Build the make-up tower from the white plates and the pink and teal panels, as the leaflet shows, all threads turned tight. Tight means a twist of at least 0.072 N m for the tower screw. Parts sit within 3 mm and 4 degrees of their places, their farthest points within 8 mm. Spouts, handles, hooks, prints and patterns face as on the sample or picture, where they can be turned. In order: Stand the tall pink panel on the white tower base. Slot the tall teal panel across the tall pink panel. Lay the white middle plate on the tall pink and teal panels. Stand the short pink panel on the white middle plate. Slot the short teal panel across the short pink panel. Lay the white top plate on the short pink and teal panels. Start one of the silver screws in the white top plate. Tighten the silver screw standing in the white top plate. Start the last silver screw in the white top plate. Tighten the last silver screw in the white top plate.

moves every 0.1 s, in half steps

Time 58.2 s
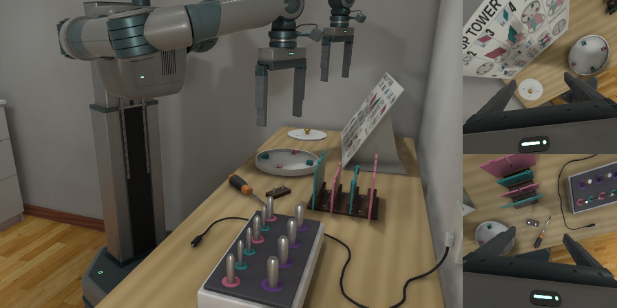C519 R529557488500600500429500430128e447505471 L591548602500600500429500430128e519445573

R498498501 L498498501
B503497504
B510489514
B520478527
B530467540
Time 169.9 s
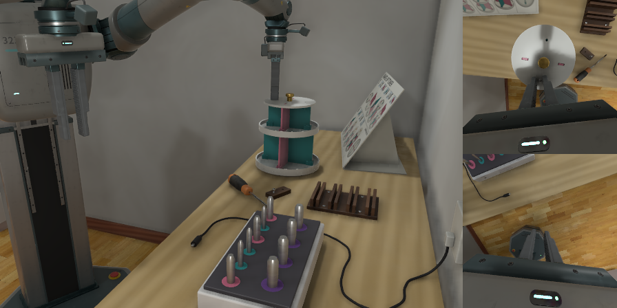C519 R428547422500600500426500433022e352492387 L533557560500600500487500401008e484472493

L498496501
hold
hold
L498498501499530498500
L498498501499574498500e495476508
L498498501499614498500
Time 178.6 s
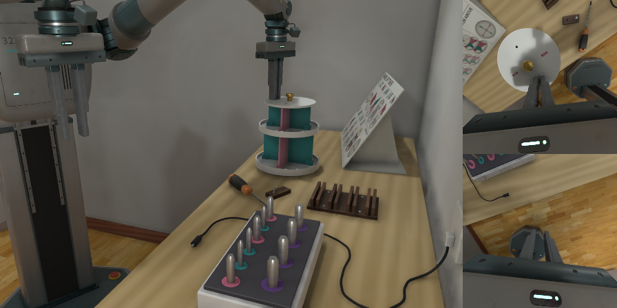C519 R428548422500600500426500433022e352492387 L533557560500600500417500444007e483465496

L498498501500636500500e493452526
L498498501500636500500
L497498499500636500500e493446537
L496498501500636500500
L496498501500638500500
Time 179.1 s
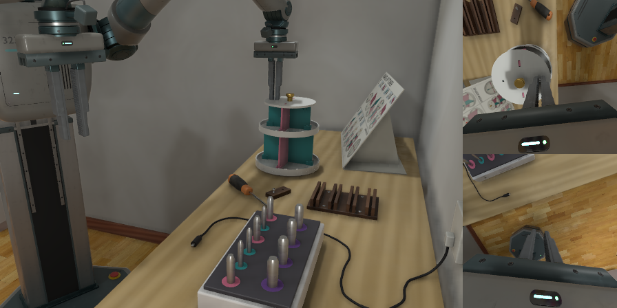C519 R428548422500600500426500433022e352492387 L533557560500600500409500542007e481453504

L498498501500638500500e493446550
L498498501500636500500
L497498499500636500500
L497498499500636500500
L497498499498636501500e494448575
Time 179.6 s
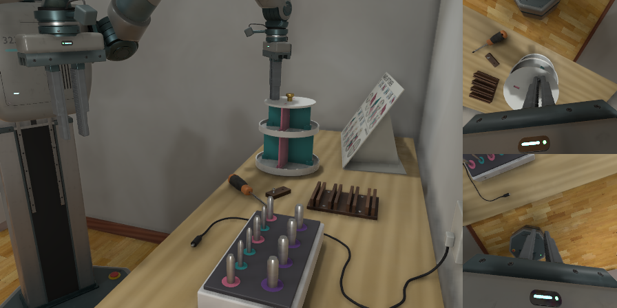C519 R428547422500600500426500433022e352492387 L533557560500600501489499599007e479441515

L498498501498636501500
L498498501498636501500
L498500501498636501500
L497500499497636499500
L497500499497636499500
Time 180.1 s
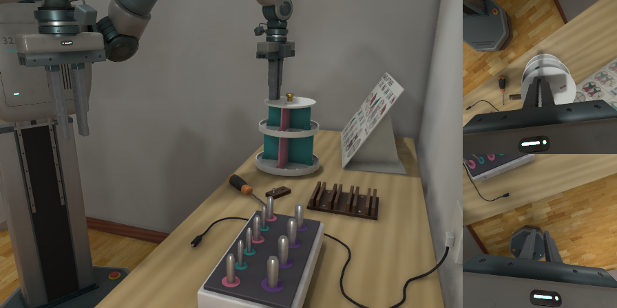C519 R428547422500600500426500433022e352492387 L533557560500600501579499561007e478431534

L497500499498636501500
L497500499500636500500
L497500499500636500500
L497500499500636500500
L496500500498636501500
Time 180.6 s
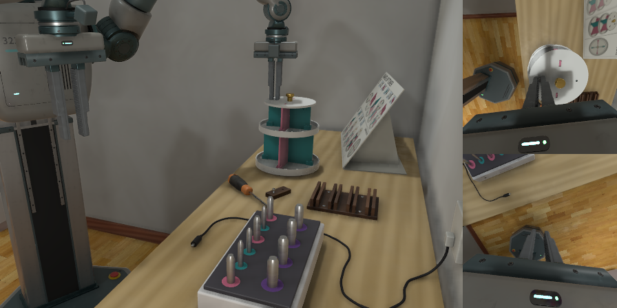C519 R428548422500600500426500433022e352492387 L534557560501600501593500464007e477426553

L496500500498636501500
L496500500498636501500
L496500500500636500500
L496500500500634500500
L496500500500606500500
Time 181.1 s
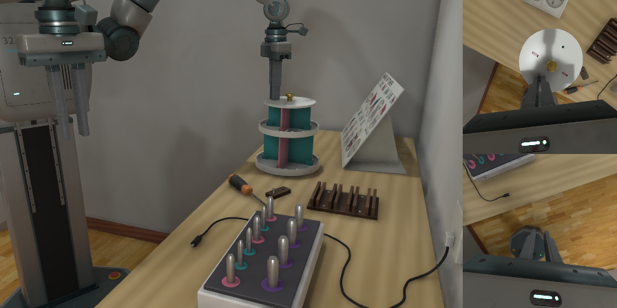C519 R429547422500600500426500433022e352492387 L534557560501600501519500402007e477427572

L496500500498564501500
hold
hold
hold
hold
L496498501
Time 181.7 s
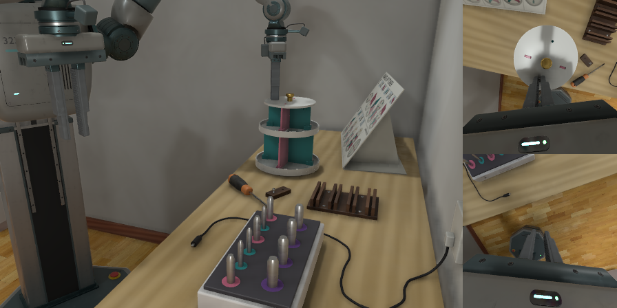C519 R429548422500600500426500433022e352492387 L534557560501600500500500400007e477428578

L496496501501498502515
hold
hold
hold
hold
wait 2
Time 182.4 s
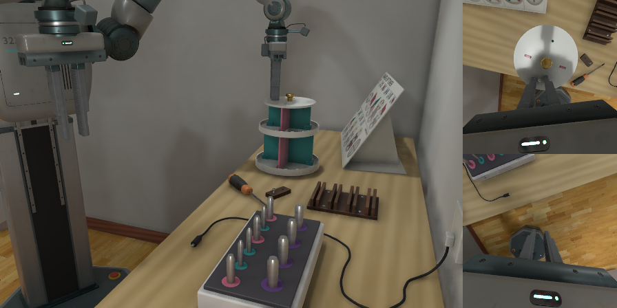C519 R428547422500600500426500433022e352492387 L534557560500600500501500400022e478428578

L497480499
L496458500e481482494
L494426496499494498500
L491410493499486498500
L488418485500474500500
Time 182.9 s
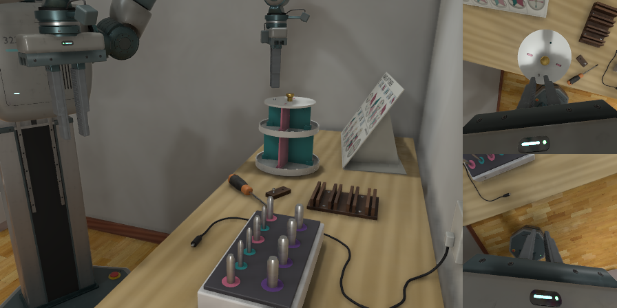C519 R429547422500600500426500433022e352492387 L533545559501600500506500400022e472423578

L484442480500464500500
L485472476500456500500e481482443
L484494474500454500500e490486423
L482508475500454500500e495492419
L482512475500454500500e499496423
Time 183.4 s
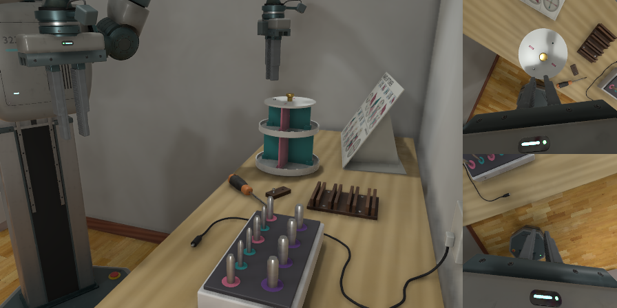C519 R429548422500600500426500433022e352492387 L530542553501600500537500407022e466418566

L480512475500452500500e498500420
L482510475500452500500e497502418
L482510475500454500500e494506417
L482512475498454501500e494510415
L482512475498454501500e494510421
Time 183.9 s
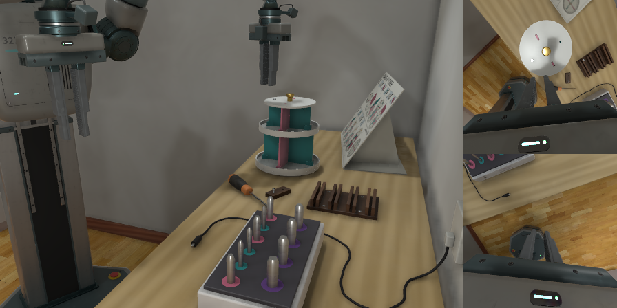C519 R429548422500600500426500433022e352492387 L527545548500600500567500426022e465418549

L482512475500452500500e494512417
L482510475500454500500e492514417
L482510475500454500500e492516422
L482510475500454500500
L482512475500452500500
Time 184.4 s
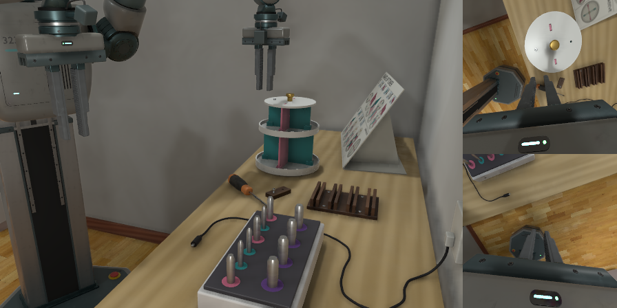C519 R429548422500600500426500433022e352492387 L523547542500600500589500454022e463421533

L482512475500452500500
L482512475499454498500
L484512474499454498500
L486512473500454500500
L488512475498452501500
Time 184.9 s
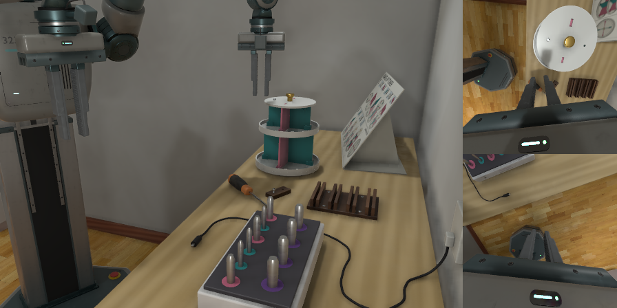C519 R428547422500600500426500433022e352492387 L520551536500600501599500488022e460424522

L488512475498454501500
L488510475500454500500
L490510474500454500500
L492510473500452500500
L495512474499452498500
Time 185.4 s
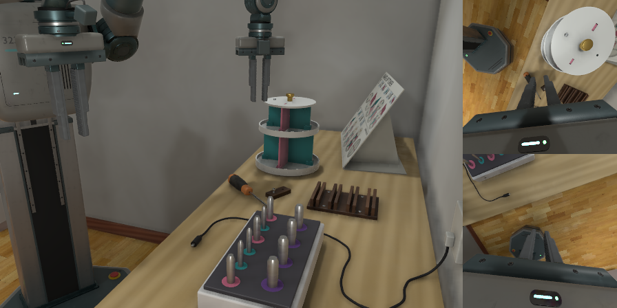C519 R428548422500600500426500433022e352492387 L519553530500600500597500524022e459428512

L495512474499454498500
L496512474499454498500
L496512474500454500500
L498512473498454501500
L501512474500454500500
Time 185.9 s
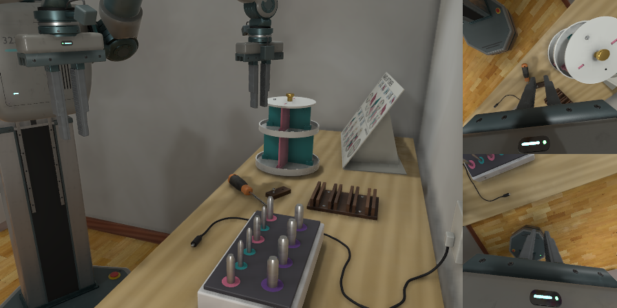C519 R428548422500600500426500433022e352492387 L519556524500600500583500556022e457434502

L501512474500452500500
L501512474500452500500
L503512473500454500500
L505512473499454498500
L507512474499454498500
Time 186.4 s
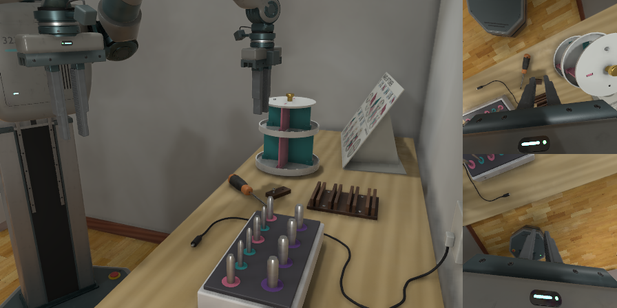C519 R428548422500600500426500433022e352492387 L520560518500600501558499581022e456442492

L507512474498454501500
L507512474498454501500
L508512471500454500500
L509512473500452500500
L509512473500452500500
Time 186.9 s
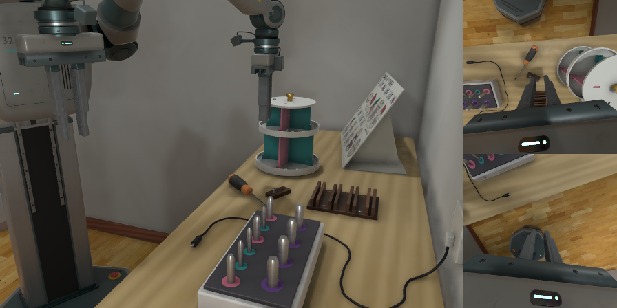C519 R428548422500600500426500433022e352492387 L522563512500600500526500596022e455449485

L509512473499452498500
L507512474499454498500
L509512473499454498500
L509512473500454500500
L509512473500454500500
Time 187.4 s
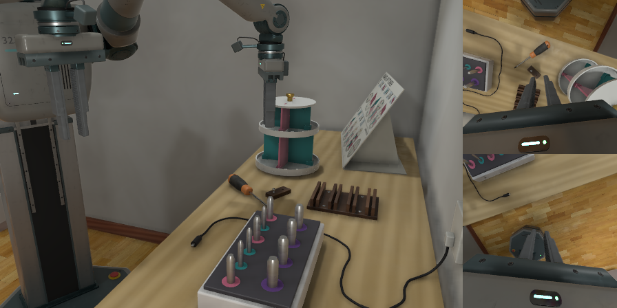C519 R428548422500600500426500433022e352492387 L524565506500600500491500600022e454457479

L509512473500454500500
L508514471498454501500
L507522474499452498500
L507532474499454498500e506540483
L507556474500454500500
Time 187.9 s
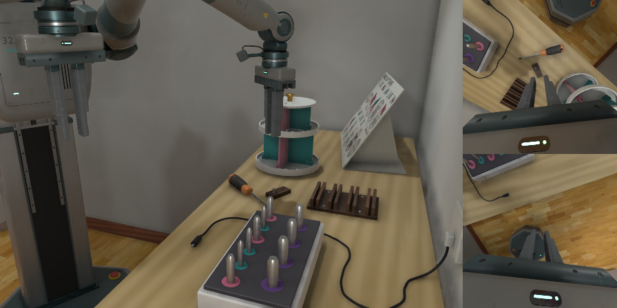C519 R428548422500600500426500433022e352492387 L526570500500600500460500592022e454465474

L510578475498458501500
L507600480500464500500
L506608487499474498500
L503610492499484498500
L500606496499490498500
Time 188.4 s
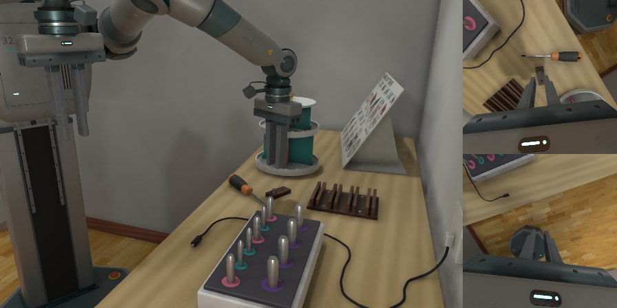C519 R428548422500600500426500433022e352492387 L528590496500600500439500579022e459480471

L500590500e526558496
L498568501e523546500
L499538503
hold
L498502501
